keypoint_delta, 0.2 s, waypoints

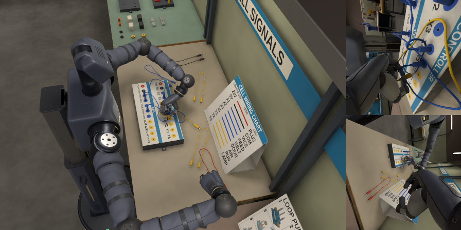R 172 1094 505, 40 83 40, -68 -3 73, 13, tips 17 27 106, 17 66 108, 6 44 74, -10 40 66, -21 39 60. L -12 1299 992, 2 75 -66, 100 0 3, 0, tips 18 -35 106, 20 -56 109, 6 -45 63, -10 -44 55, -22 -42 51. Base. Camera 1385, 1 79 61, 100 -1 0

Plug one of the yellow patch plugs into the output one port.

R500500500503500497497500503t500500500i500500500m499500500r500500500l500500500 L506505500496500499505500499t501492496i501508495m500500500r500500500l500500500 B500500500
